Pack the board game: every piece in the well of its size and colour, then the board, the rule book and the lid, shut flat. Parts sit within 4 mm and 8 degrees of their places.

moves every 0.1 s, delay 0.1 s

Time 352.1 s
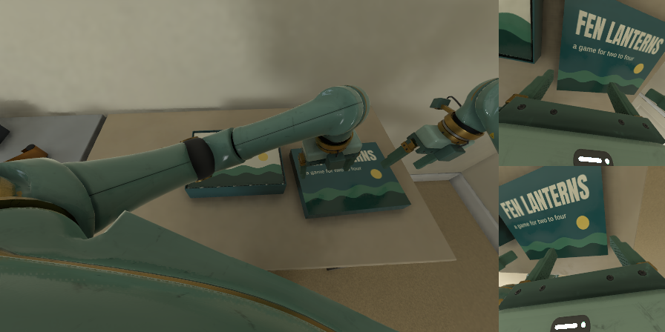C558 R604612323479598498597521510100e615573254 L552612319520598502597480510100e475586311

R501534500 L500533499
R501538501499501501500 L500538499
R501535500e486517501 L500536499
R499527500 L500528499
R496517499 L503517500
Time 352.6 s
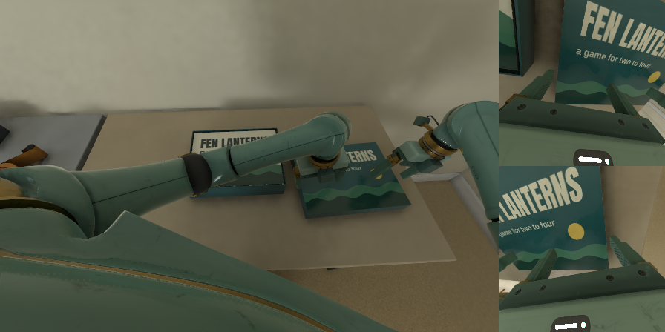C558 R604628324478597496597522509100e609580254 L552627319522598502597478511100e472593305

R493508499 L506508500
R492502499 L507503500
R492500499 L507500500
hold
L506499500
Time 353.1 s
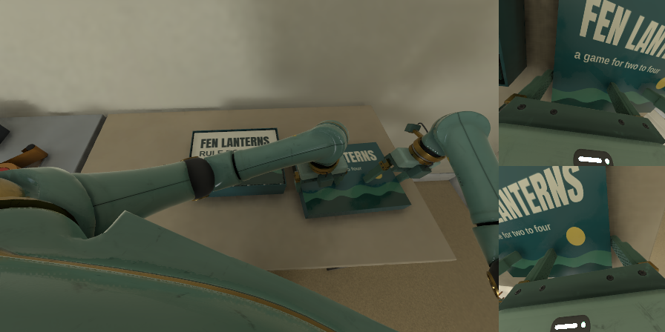C558 R603633323480598497598520509102e607583253 L554632319520598502597480511102e474593304

hold
L505499499
R492498500 L505497499
R492488500 L505487499
R492476500 L505473499
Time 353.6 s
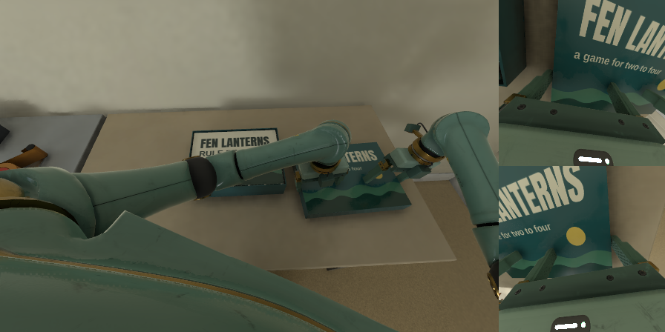C558 R603633323481598497598519509102e607583253 L554633319519598502598481511103e474593304

R492463500 L505460499
R489458501 L502455499
R475467504 L488464503500500497507
R459481507 L472478507
R447491509e487502514 L460490510499501497500e463507509
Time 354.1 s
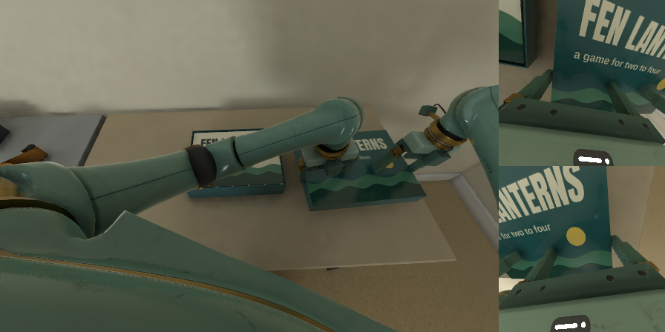C558 R600617324481598497598519508102e611576255 L551616320520598503597480511103e474588309

R443496510500500504500e482505516 L456495510e459508506
R442499509500501504507e479506516 L455498509500501498500e456507505
R442499509e478505517 L455498510e455504503
R442499509e476505518 L454498510e455503501
R442499510500500504500e474504518 L454498510e455502498
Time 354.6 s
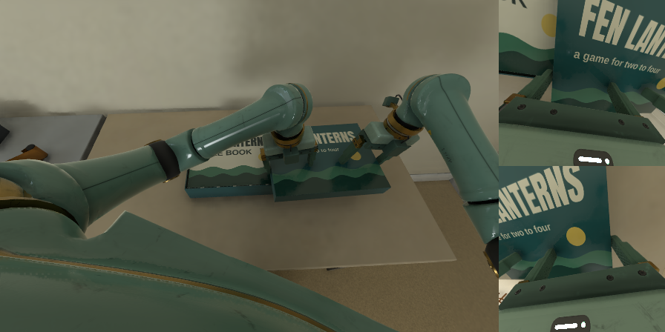C558 R576615329482598497598519507103e604577262 L528615325520598502598480509103e452591313

R442499509e472503518 L455498510500501498500e455501495
R443499509500501503500e471502518 L455498510e456500492
R442499508e468502518 L454498510500501498500e456499489
R442498509 L454498510e457498487
R443498509500500504500 L455498510e459496485
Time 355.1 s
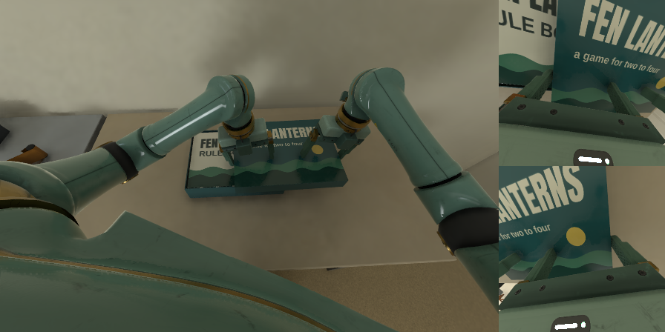C558 R550615334482598497598519506102e590578272 L502614331520598502598480508102e427590311

R443499509 L455499510500501498500e460495482
R443498508501501503500 L455499509e461494481
R444498508501501503500 L456499509e464493480
R451498506 L462498507e471493482
R461497505 L472498505
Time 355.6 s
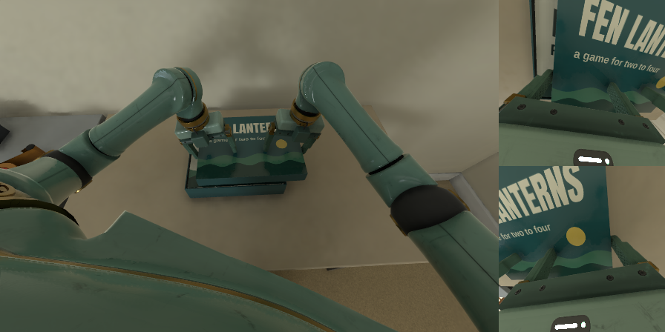C558 R525616339481598497598519504102e572576280 L477614336520598501598480506102e406586302

R475498502 L486498503
L498499500500501498500
hold
hold
R493498498
